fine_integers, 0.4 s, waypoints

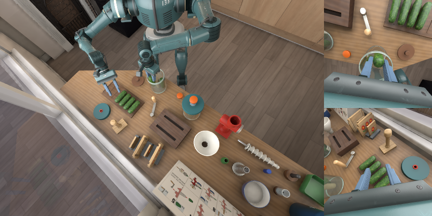R 543 -243 143, 63 29 -72, 42 -91 1, 44. L 458 -23 159, 8 -5 -100, -58 -81 -1, 29. Base. Camera 905 170 885, -33 -15 -93, -7 99 -14
54332,-24285,14288,-27095,-5973,-11015,4353,45787,-2261,15919,29646,-9578,1386,2882,0,0,0

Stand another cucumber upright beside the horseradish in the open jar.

54298,-24295,14285,-27130,-5840,-10950,4353,45784,-2263,10772,29559,-9535,1343,2490,19,-1,-2
